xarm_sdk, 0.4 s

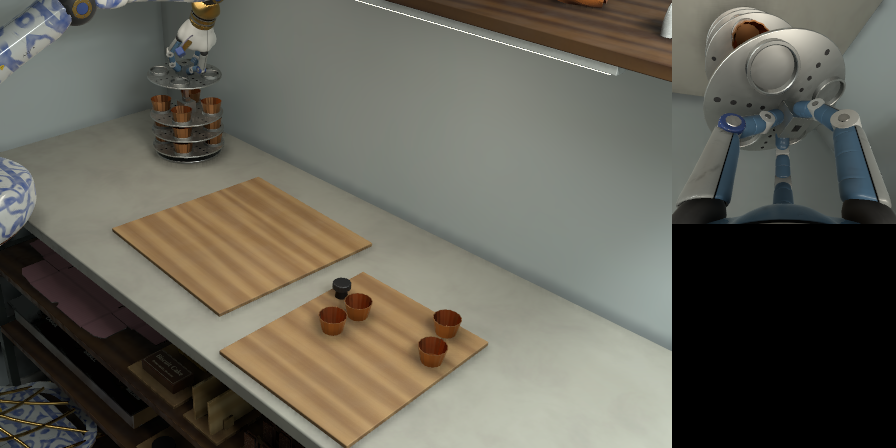R 676 36 230, 2 47 -88, 4 88 47, 21, tips 0 -9 143, 21 9 145, -22 10 145. Base. Camera -456 -1551 917, 63 59 -50, 70 -71 4
arm.set_servo_cartesian([676.2, 36.3, 230.3, 151.7, 0.0, 177.1])
arm.set_gripper_position(128)
arm.move_thumb(0.0, -9.0, 143.3)
arm.move_index(20.8, 9.0, 145.5)
arm.move_middle(-22.2, 10.3, 145.4)
base.move(0.0, 0.0, 0.0)

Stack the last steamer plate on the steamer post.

arm.set_servo_cartesian([676.1, 36.5, 207.6, 153.4, -0.2, 176.4])
arm.set_gripper_position(36)
arm.move_thumb(0.0, -0.4, 138.8)
arm.move_index(-19.2, 0.0, 119.5)
arm.move_middle(16.8, 0.3, 118.9)
base.move(0.0, 0.1, 0.0)
